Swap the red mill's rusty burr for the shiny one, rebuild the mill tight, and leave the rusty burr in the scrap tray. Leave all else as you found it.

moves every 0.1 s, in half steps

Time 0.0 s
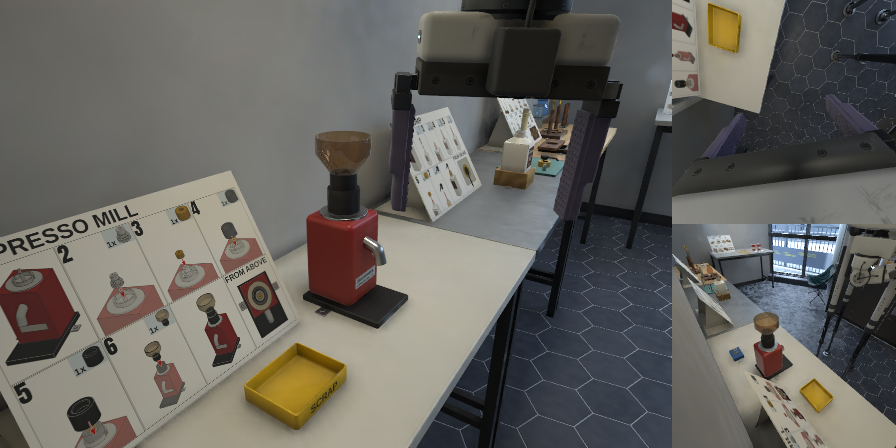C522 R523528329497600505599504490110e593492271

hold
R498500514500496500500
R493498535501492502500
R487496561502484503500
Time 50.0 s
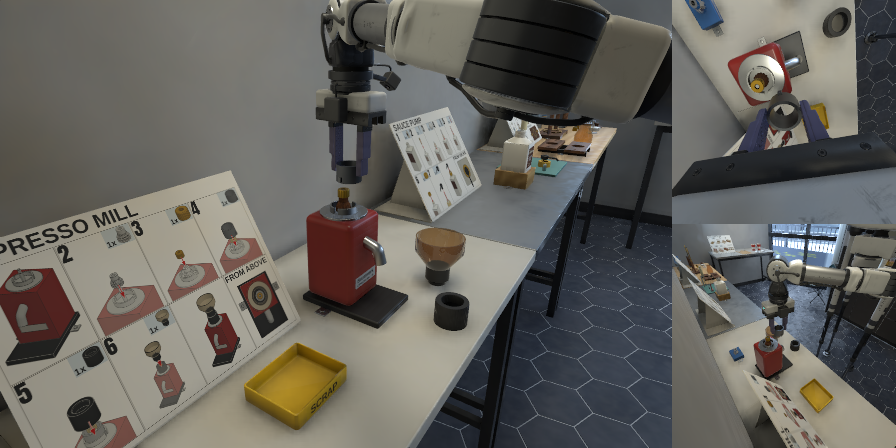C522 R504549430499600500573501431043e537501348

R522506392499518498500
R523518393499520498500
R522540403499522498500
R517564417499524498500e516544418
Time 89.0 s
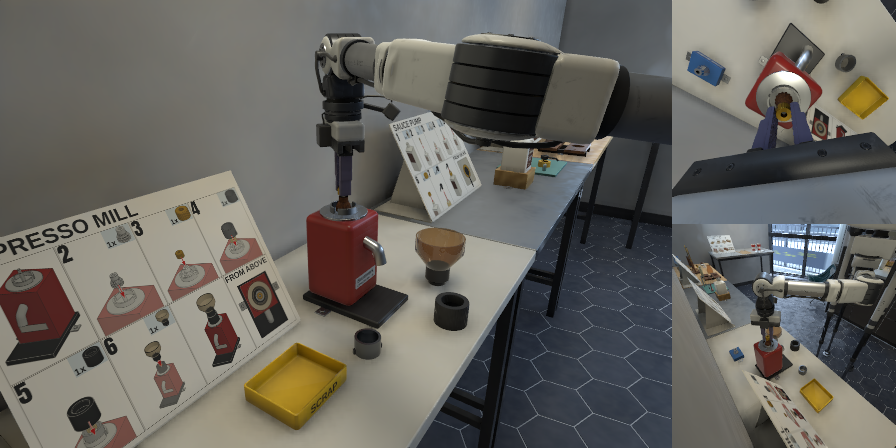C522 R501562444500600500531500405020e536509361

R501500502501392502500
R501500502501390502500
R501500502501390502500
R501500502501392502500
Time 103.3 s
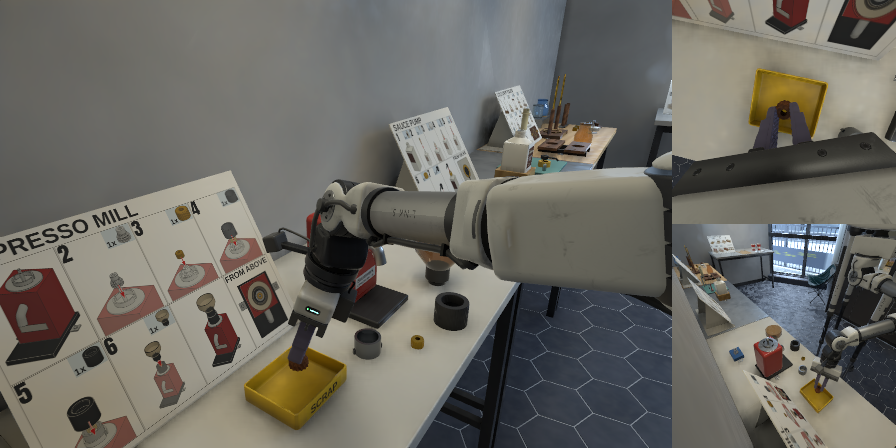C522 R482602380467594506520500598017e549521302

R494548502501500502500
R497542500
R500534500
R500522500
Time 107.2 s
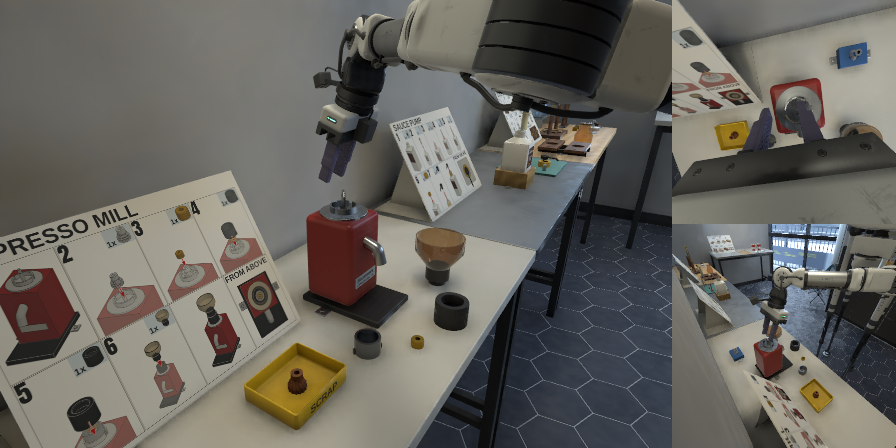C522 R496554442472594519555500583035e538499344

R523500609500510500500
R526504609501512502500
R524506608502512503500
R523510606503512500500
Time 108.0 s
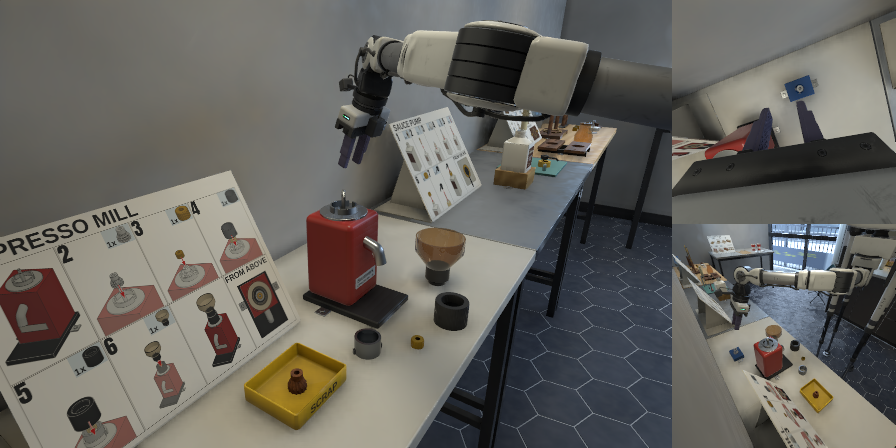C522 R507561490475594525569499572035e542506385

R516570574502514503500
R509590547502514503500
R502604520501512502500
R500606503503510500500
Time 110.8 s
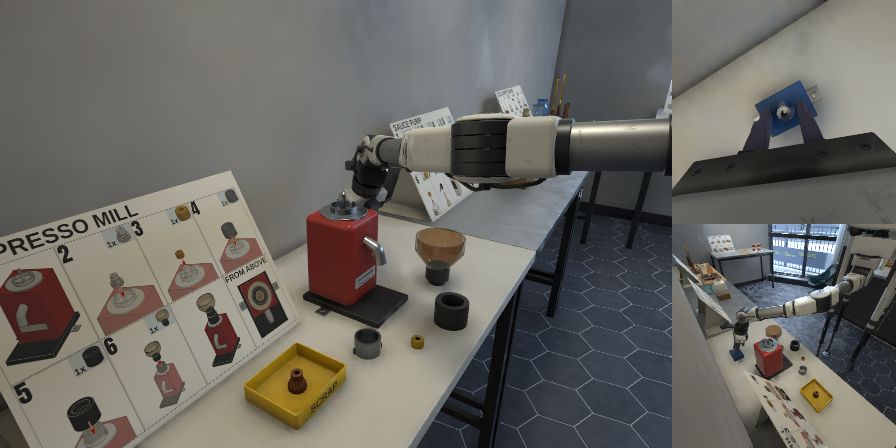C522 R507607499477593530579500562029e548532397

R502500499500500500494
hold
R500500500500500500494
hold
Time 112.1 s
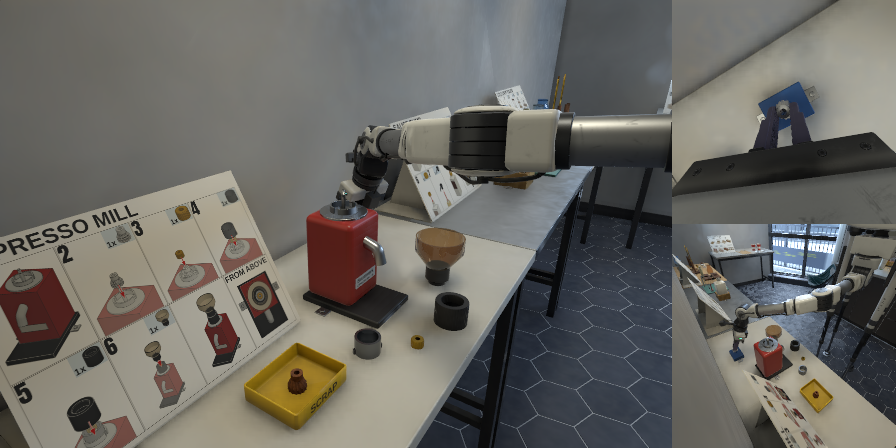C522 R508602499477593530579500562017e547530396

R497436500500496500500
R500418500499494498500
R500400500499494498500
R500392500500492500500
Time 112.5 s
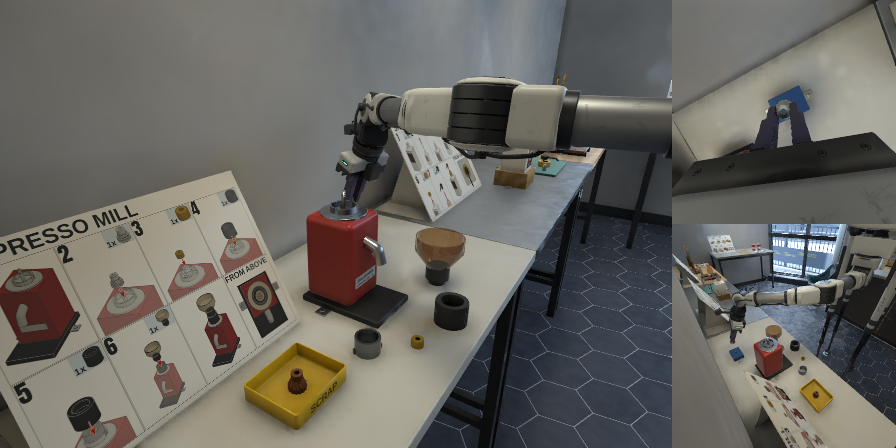C522 R507586499476593529576500565017e546521395

R499390496500492500500
R498392490500492500500
R496398473500492500500
R495404455498490501500
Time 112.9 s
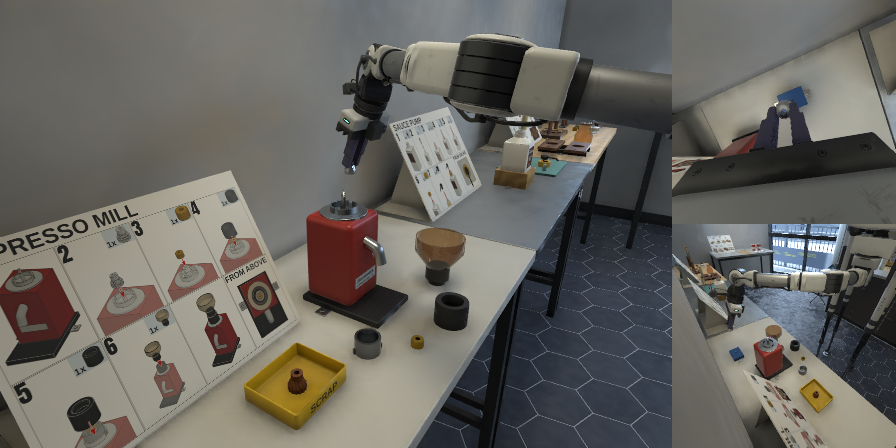C522 R507563496474593527572500569017e545509392

R493422431499490498500
R491442414499490498500
R488466400500490500500
R488482393500490500500
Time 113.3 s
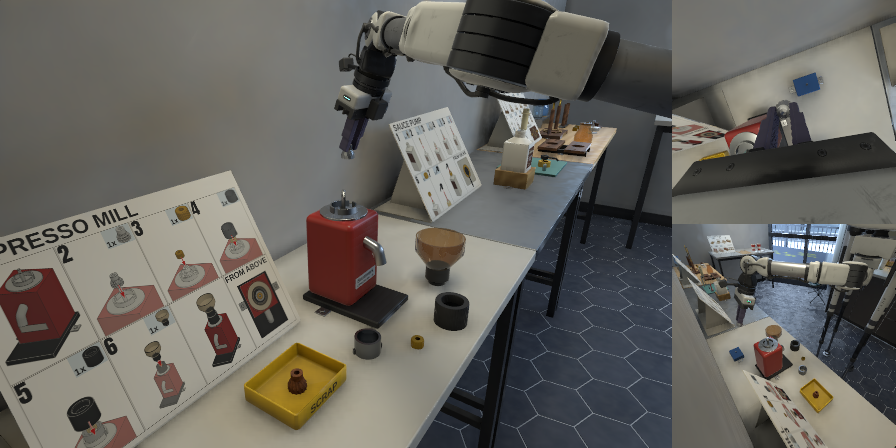C522 R505550479472593525567500574017e541500376

R489492390499492498500
R489500390499492498500
R488504393499492498500
R488506400499494498500e498502406
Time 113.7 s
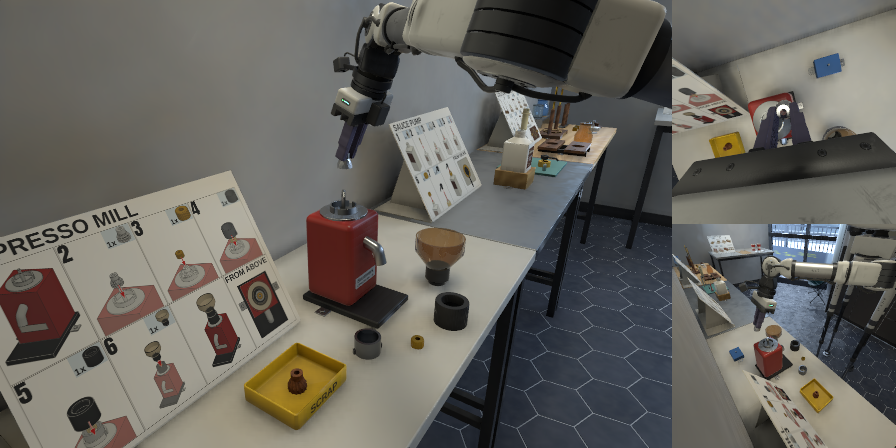C522 R502549454471593523562500579017e538496354

R492514423500496500500
R494524450500496500500
R498526477
R500522493
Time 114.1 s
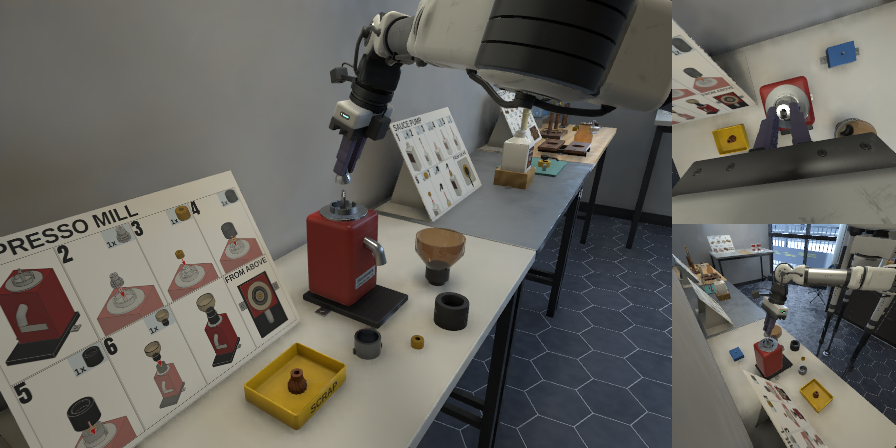C522 R501553445470593523560500580017e538498343

R499512498
hold
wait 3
R502504499
R503508498
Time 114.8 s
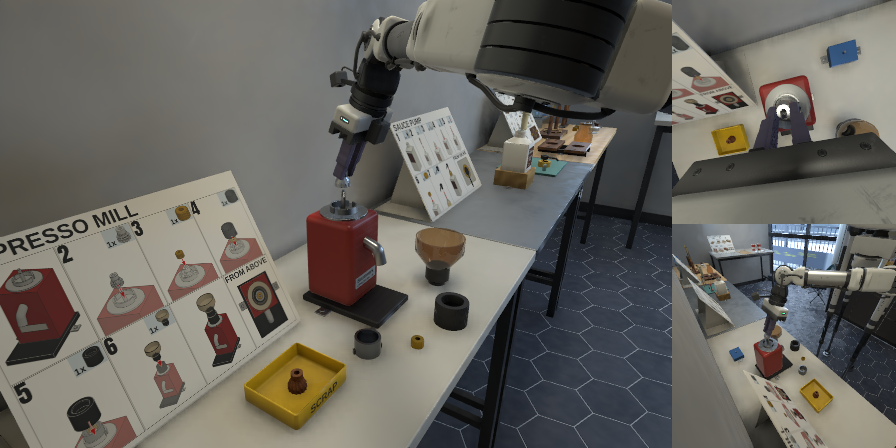C522 R501554445470593523560500580017e538499343

R500512497
R500514500
R500514500
R500512500
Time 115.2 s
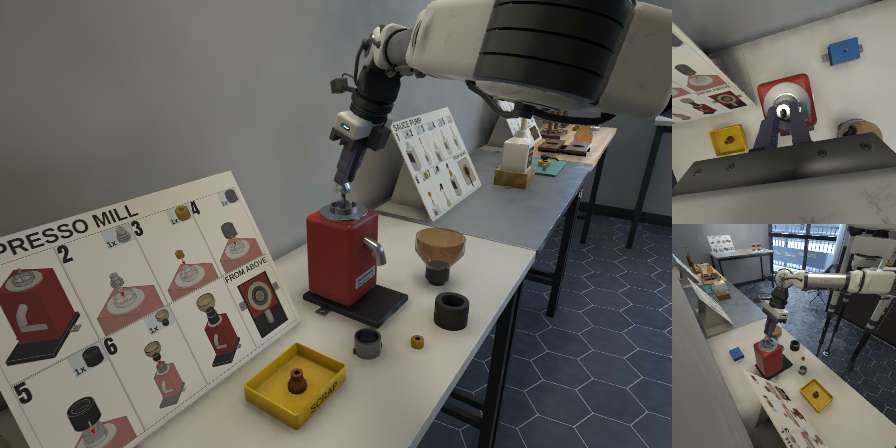C522 R501557444470593523560500580017e537500342

R500506500
hold
hold
R500514500
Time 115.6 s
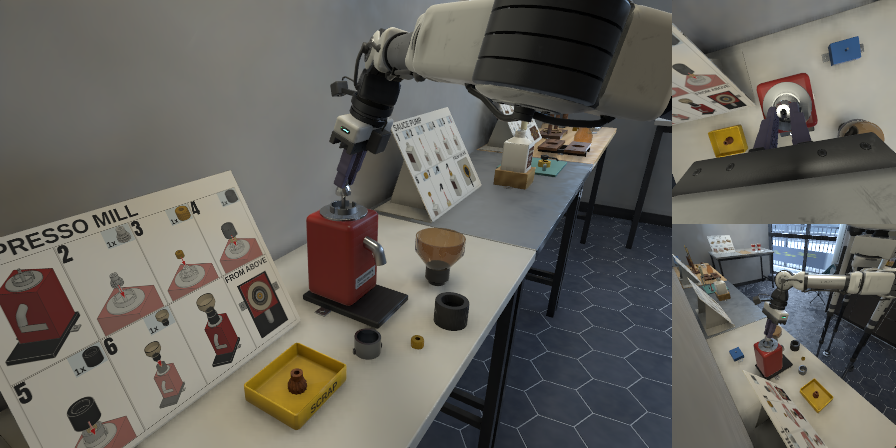C522 R501558444470593523560500580017e537500342

R500528500
R500536500
R500536500
R500526500
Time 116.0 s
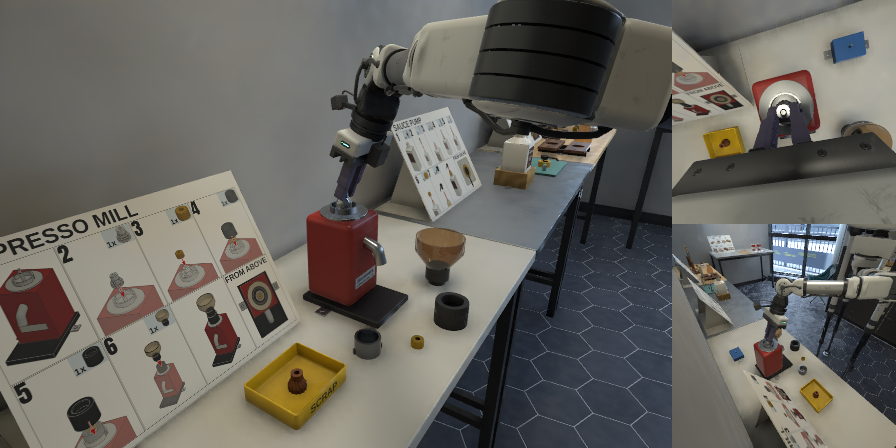C522 R501565444470593523560500580017e537503342

R500518500
R500510500
hold
hold
R500504500499500498521
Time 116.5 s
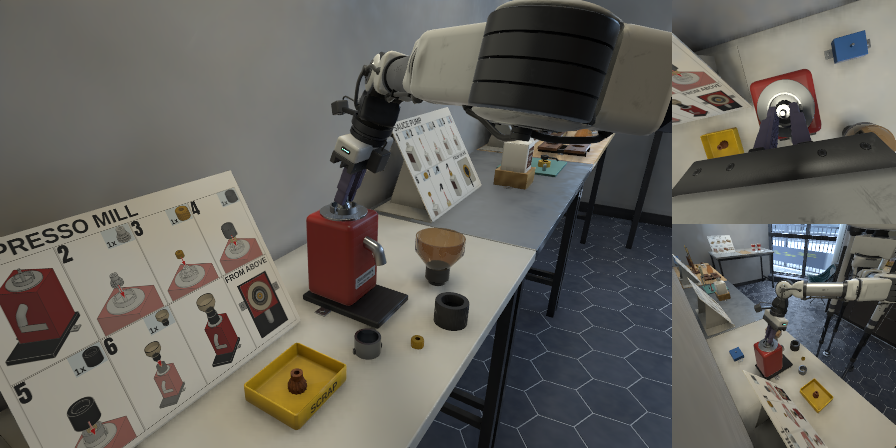C522 R501566444470593523560500580017e536504342

R500502500
R500500500
hold
hold
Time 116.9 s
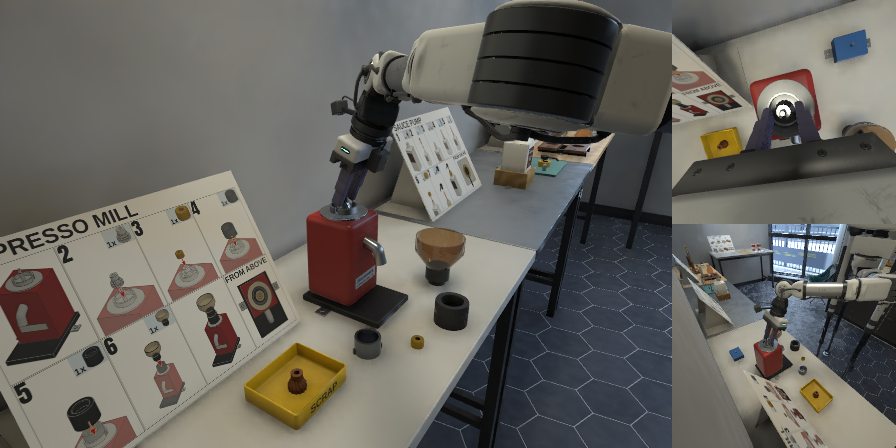C522 R501566445470593523560500580037e536504342

hold
hold
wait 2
R500478500
R500454497
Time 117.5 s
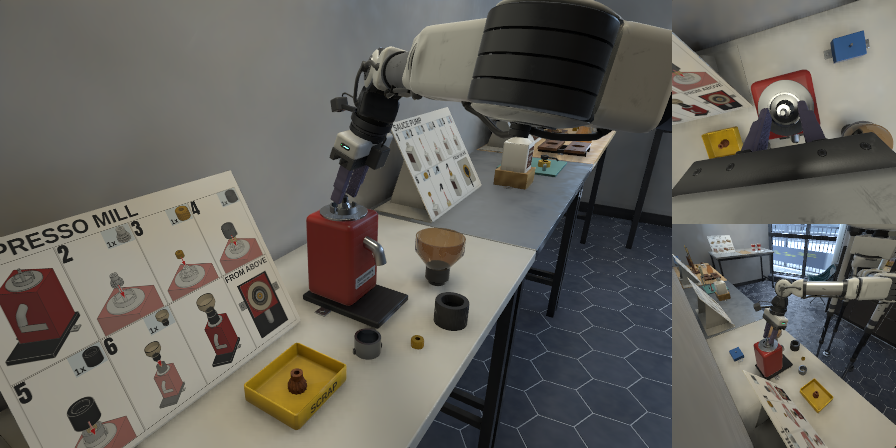C522 R501563445470593523560500580038e537504342

R507438490500494497500
R517440478499488491500
R536460450499484488500
R556484424498482487500
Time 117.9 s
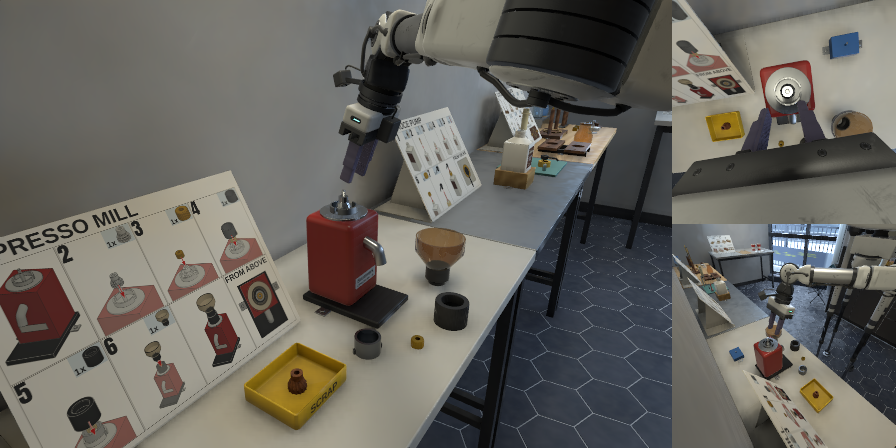C522 R507553437474595520553497585038e539497338

R567498408497480485500
R569504407497480485500
R569516407495478486500
R566532409494476485500
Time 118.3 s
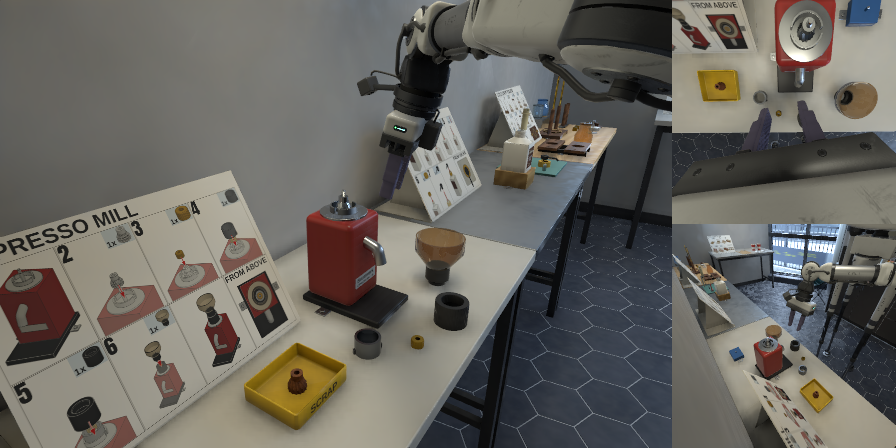C522 R521555418481597514539494592038e544494321

R560556421495474482500
R550578435495474482500
R533598457493474483500
R520608473492476486500
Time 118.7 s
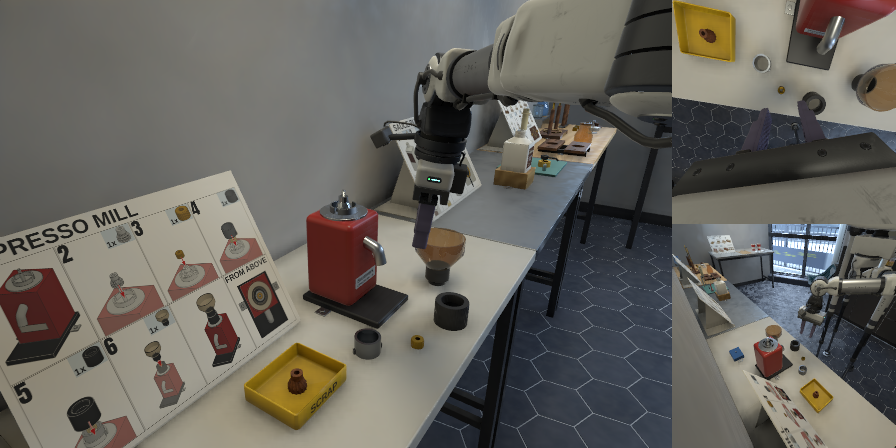C522 R530572406491599507520495598038e546499312

R511612488494478487500
R507612495495480489500e479560519
R503610498493480490500e478568525
R502606499494482492500e483562524
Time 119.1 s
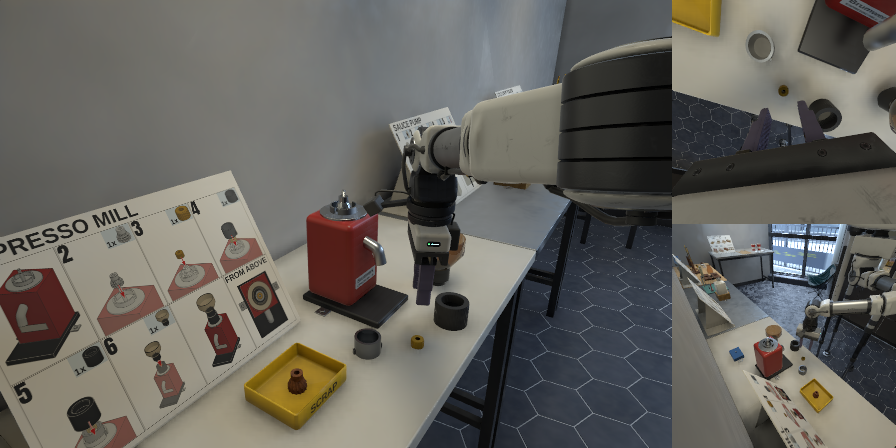C522 R531596405498600501505499600038e542511316

R502586499495488493500
R502564499498494497500
R500540500
R500524500
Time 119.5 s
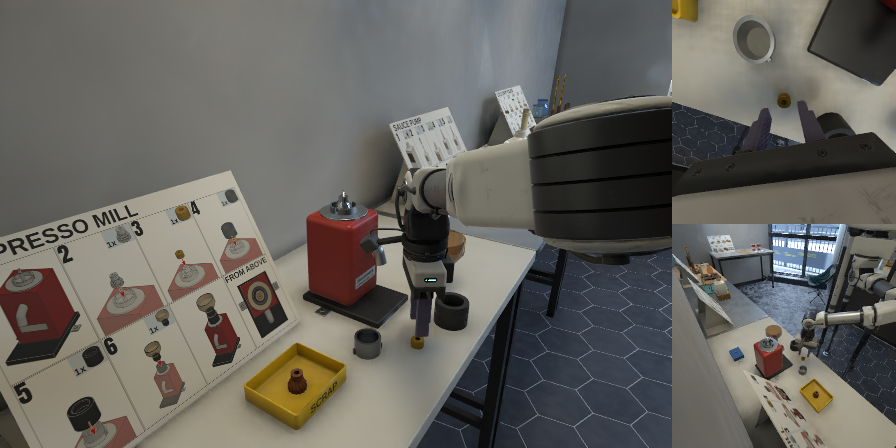C522 R531608404500600500500500600038e540519319

R500512500
hold
hold
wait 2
R500512500
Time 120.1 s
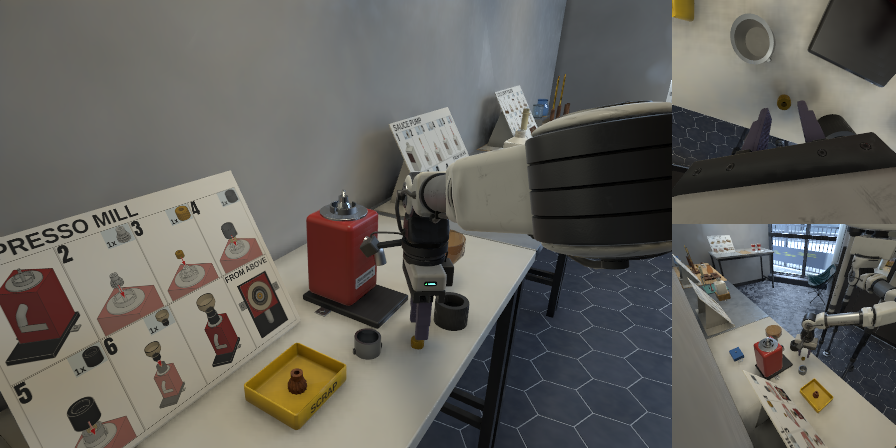C522 R531609404500600500501500600038e540520319

R500524500
R500530500
R500528500
R500522500
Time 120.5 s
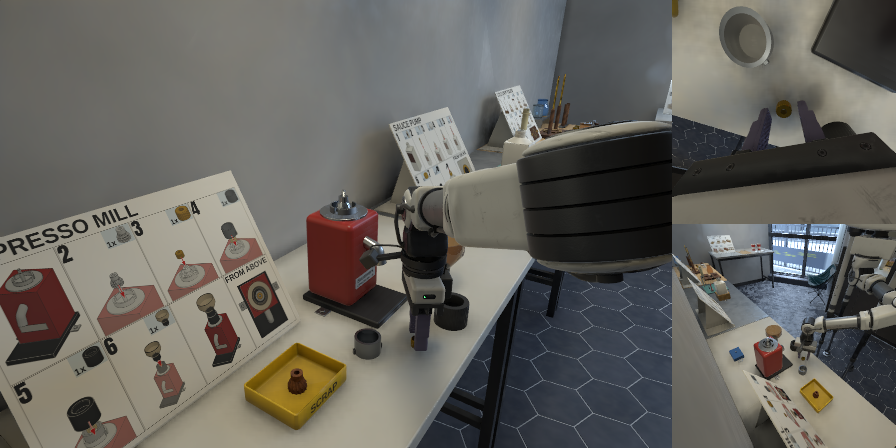C522 R531615404500600500501500600038e540523320

R500514500
R500506500
R500502500
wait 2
R500500500500498500462
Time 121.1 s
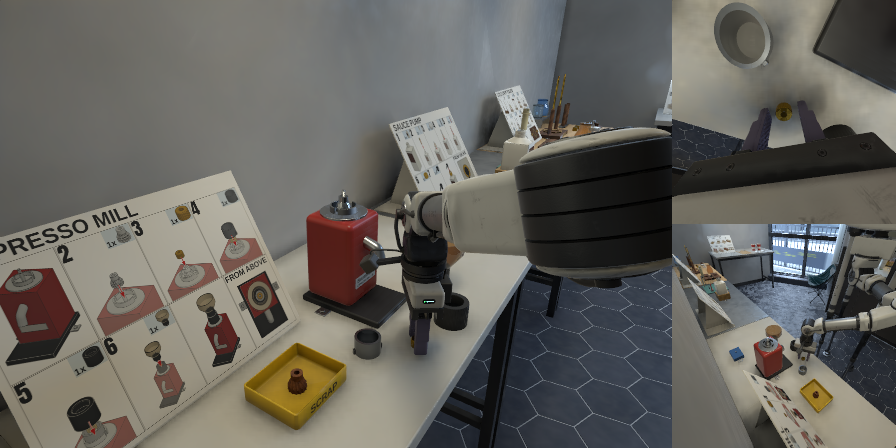C522 R531616404500600500501500600038e540524320

hold
R500500500500500500500
hold
hold
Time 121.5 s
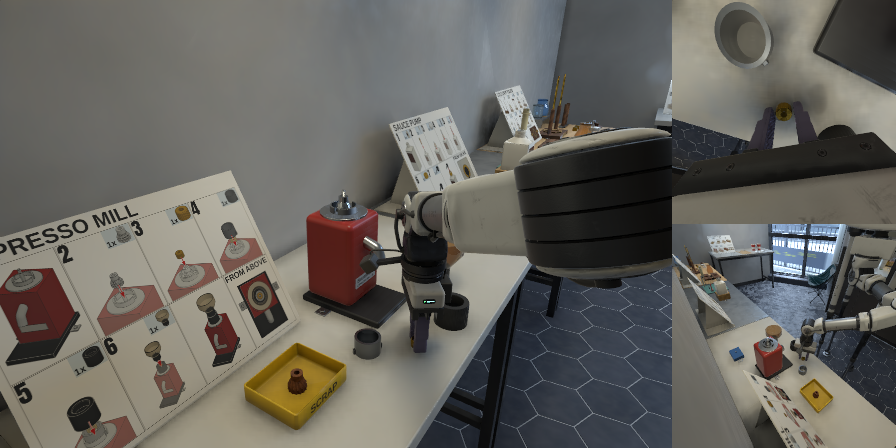C522 R531616404500600500500500600020e540524320

hold
hold
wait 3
R500478500
R500454500500498500500
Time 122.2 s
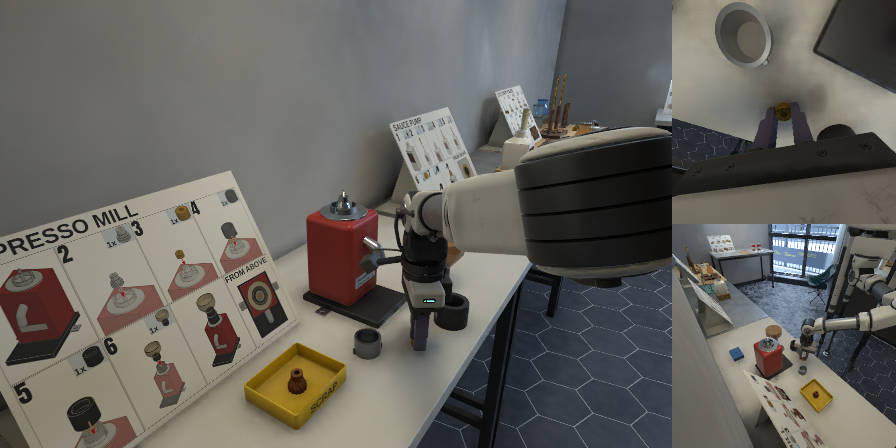C522 R531616404500600500500500600020e540524320

R500426500500492500500
R500406500500486500500
R500394500500482500500
R500390500500482500500
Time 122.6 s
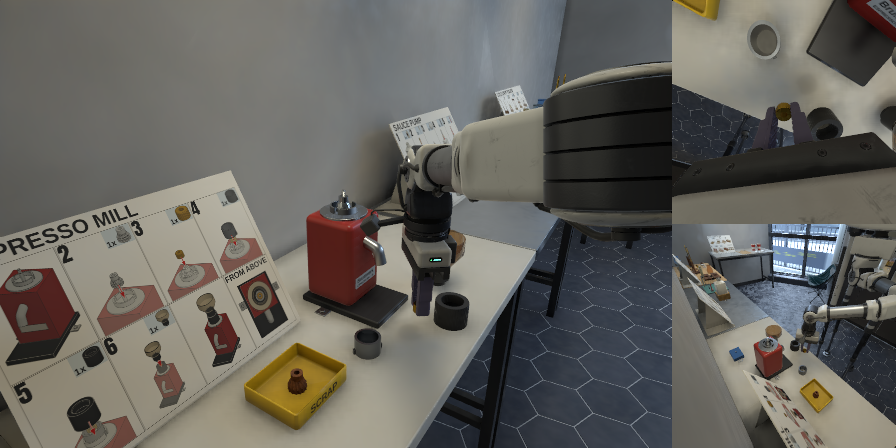C522 R531596404500600500491500600020e541513317

R498390501499482498500
R497390502499480498500
R493390510500478500500
R485394520500478500500e504452517
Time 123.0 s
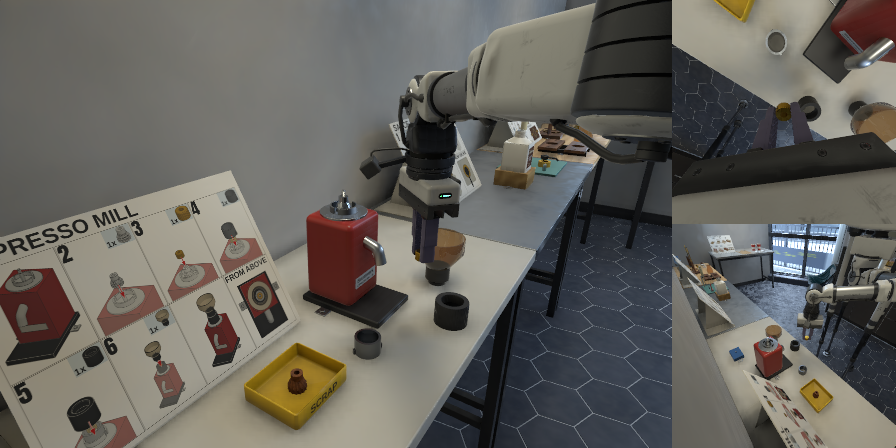C522 R530573405500600500477500597020e544500316

R472404537500478500500e495460538
R459416553500476500500e489466557
R449438570500476500500
R440460581498476501500
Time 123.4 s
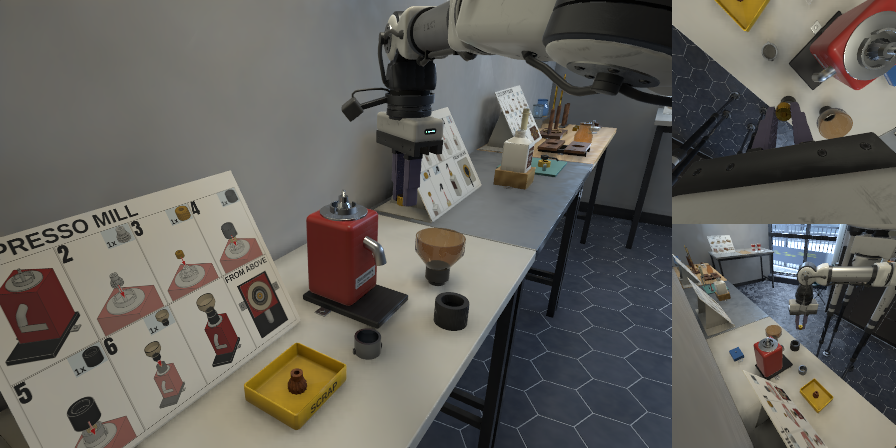C522 R523555416501600500461500592020e542493327

R435482588498478501500
R433494589501480502500
R435500588501482502500
R437504584501482502500
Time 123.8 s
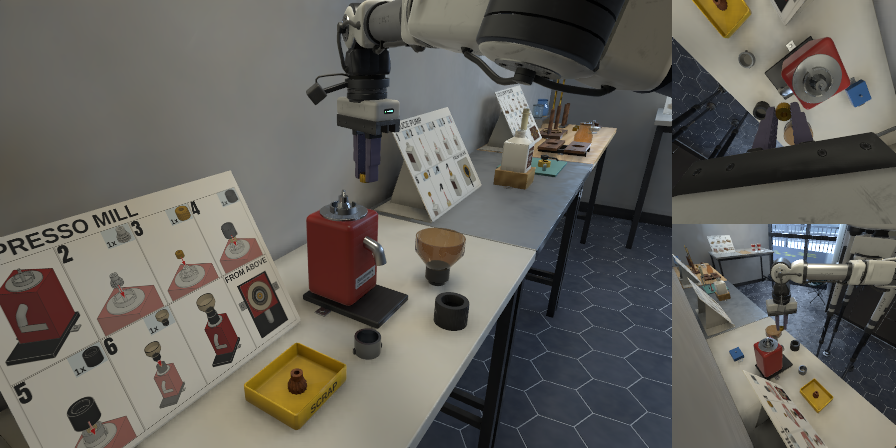C522 R511552432501600500448501586020e539494349

R451516566500486503500
R467526543501492504500
R482528520502496503500
R493522505
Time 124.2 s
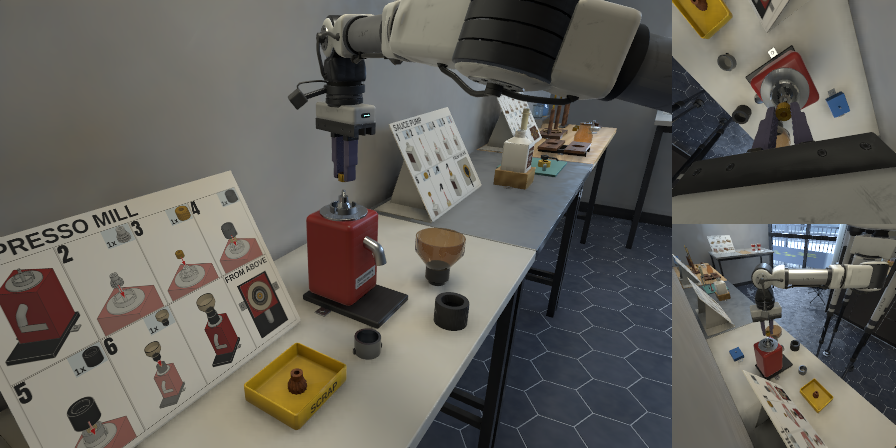C522 R502556444500600500441500581020e538498361

R500512500500500500500
R500504500
hold
hold
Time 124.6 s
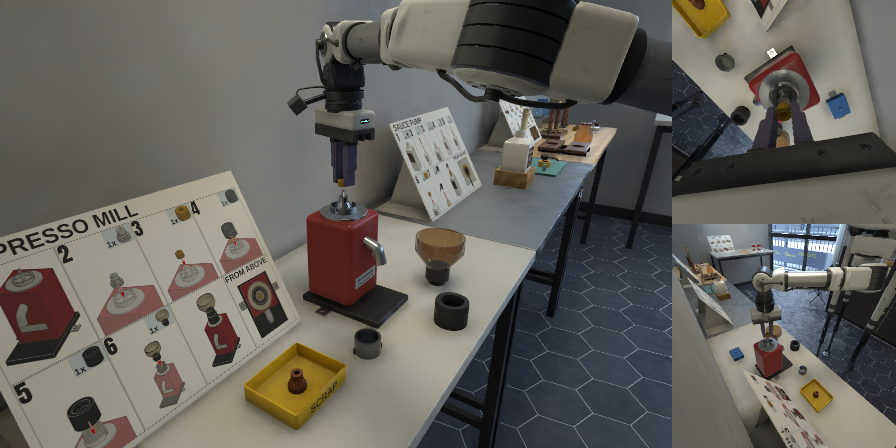C522 R502558444500600500441500581020e538499361

hold
R500506500
R500512500
R500516500
R500516500
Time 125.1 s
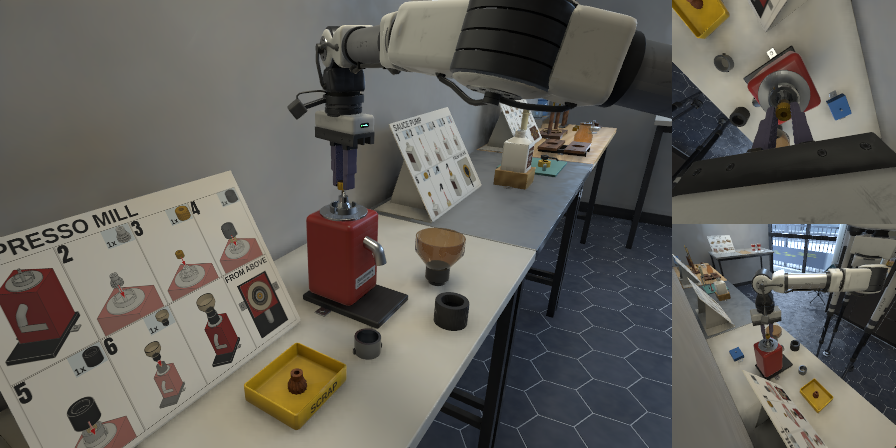C522 R502560445500600500441500581020e538500361

R500514500
R500514500
hold
hold
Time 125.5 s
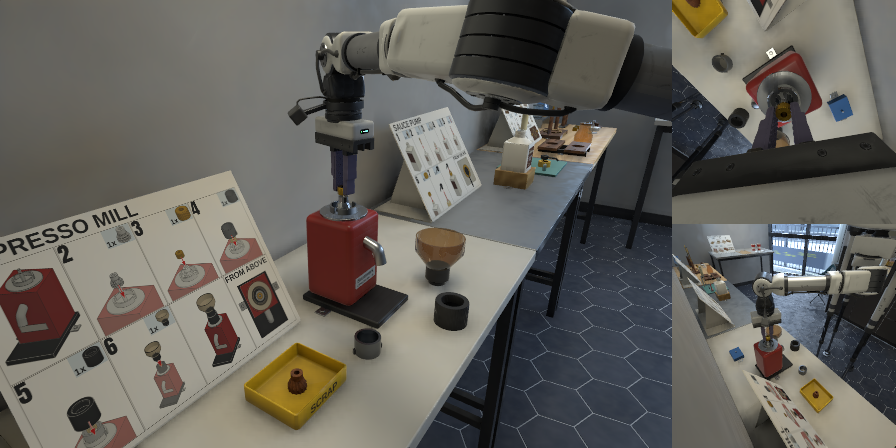C522 R502562444500600500441500581020e537501361

R500506500500542500500
R500506500500586500500
R500506500500606500500
R500504500500608500500
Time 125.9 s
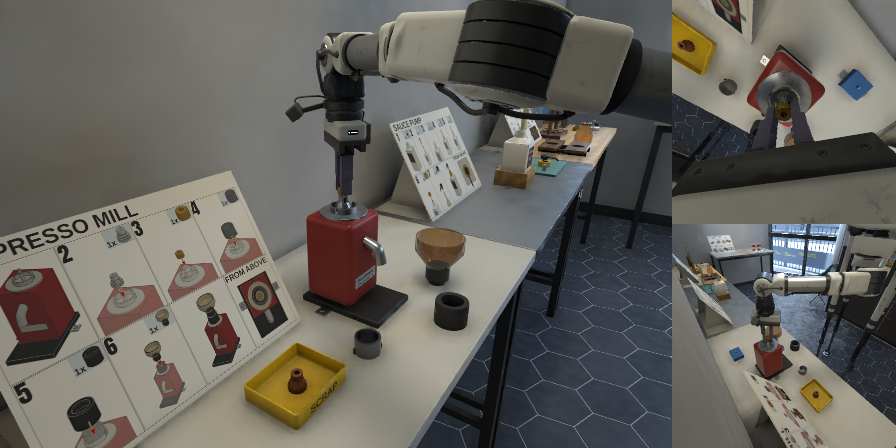C522 R502562444500600500476500597020e537502361

R500504500499608498500
R500504500499606498500
R501504502500606500500
R501504502499608498500
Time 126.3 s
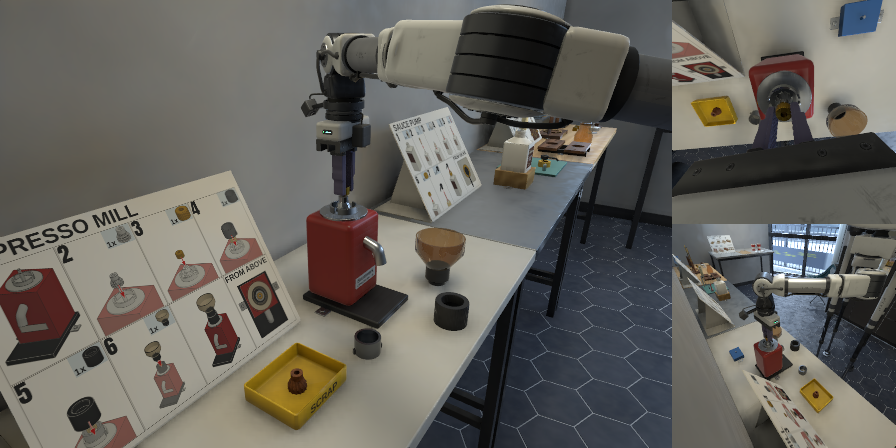C522 R502562444500600500558500581020e536504360

R501504502499608498500
R501504502499608498500
R501504502499608498500
R501502502499608498500
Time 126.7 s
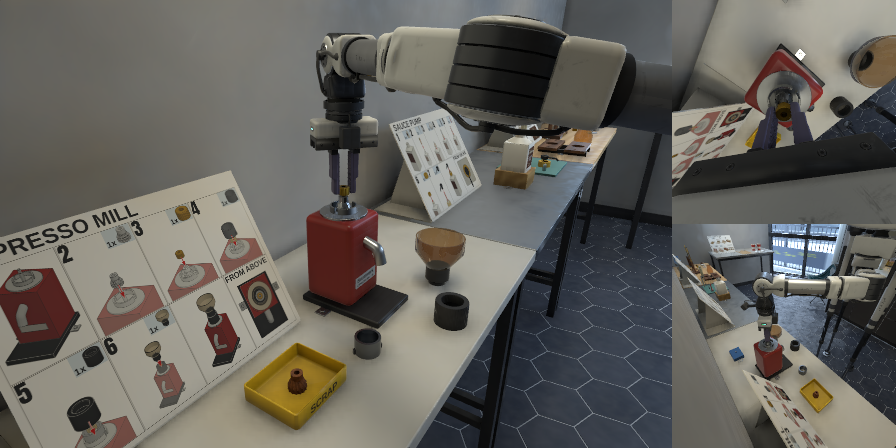C522 R502562444500600500599500517020e536506360

R501502502499608498500
R501502502499608498500
R501502502500606497500
R501502502500606497500
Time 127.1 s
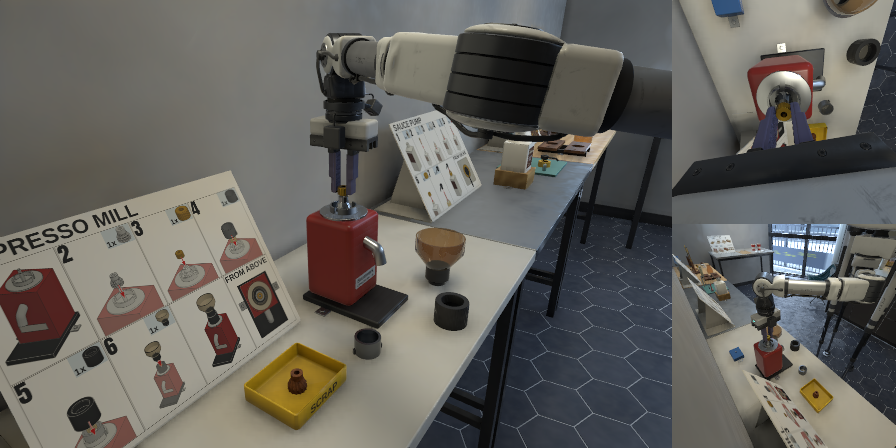C522 R502562444500600500583500444020e536508360

R502502503499608498500
R502502503499608498500
R501502502499608498500
R503502500499608498500
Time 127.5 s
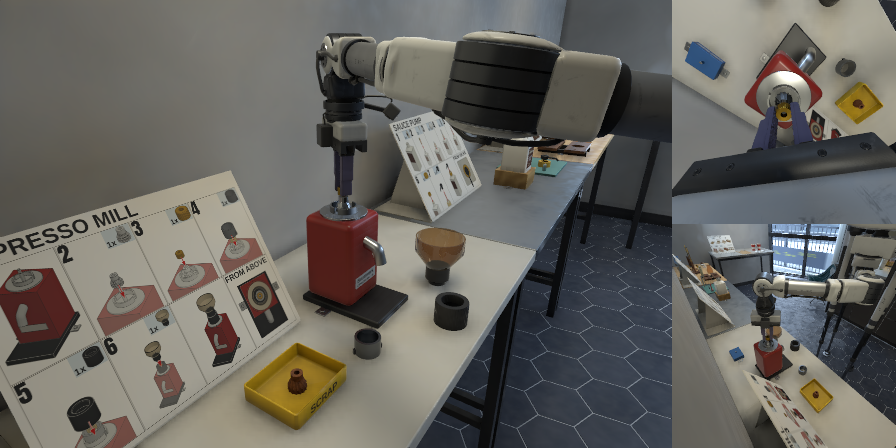C522 R501562444500600500529500404020e536509360

R503502500499608498500
R503500500499608498500
R503500500499608498500
R503500500497600500500
